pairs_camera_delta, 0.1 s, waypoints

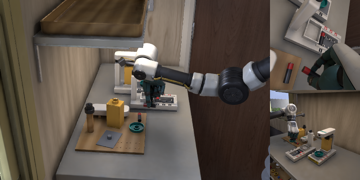R 59 54 1272, -1 98 18, 33 -17 93, 2, tips 15 35 124, 16 59 125, 7 45 63, -11 42 56, -22 42 51. Base. Camera 715, 2 -88 -47

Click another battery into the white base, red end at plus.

position x=+10 y=-37 z=+48 rotation rx=-6.7 ry=+23.5 rz=+14.2 grip=-1 thumb thumb_x=+2 thumb_y=+13 thumb_z=-4 index index_x=+2 index_y=-12 index_z=-4 middle middle_x=+0 middle_y=+0 middle_z=+0 ring ring_x=+0 ring_y=+0 ring_z=+0 little little_x=+1 little_y=-1 little_z=+1 | base forward=+0 left=+1 turn_left=+0.0
